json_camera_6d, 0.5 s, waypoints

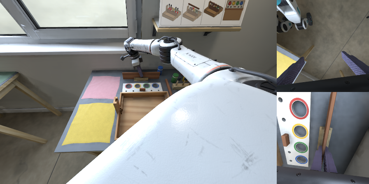R 27 -144 767, 30 60 74, -3 -77 64, 7. L -457 280 141, 0 64 77, -74 51 -43, 128. Base. Head -42 50. Camera 550, 0 -64 -77
{"right": {"position": [0.027, -0.144, 0.767], "rotation": [-0.952, 0.219, 0.214, -0.031, -0.766, 0.642], "gripper": 0.007}, "left": {"position": [-0.457, 0.280, 0.141], "rotation": [0.669, 0.570, -0.477, -0.743, 0.513, -0.430], "gripper": 0.128}, "base": [0.000, 0.000, 0.000], "head": [-0.733, 0.874]}

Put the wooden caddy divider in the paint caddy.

{"right": {"position": [0.027, -0.159, 0.739], "rotation": [-0.952, 0.218, 0.215, -0.031, -0.766, 0.642], "gripper": 0.001}, "left": {"position": [-0.457, 0.280, 0.141], "rotation": [0.669, 0.570, -0.477, -0.743, 0.513, -0.430], "gripper": 0.128}, "base": [0.000, 0.000, 0.000], "head": [-0.733, 0.874]}
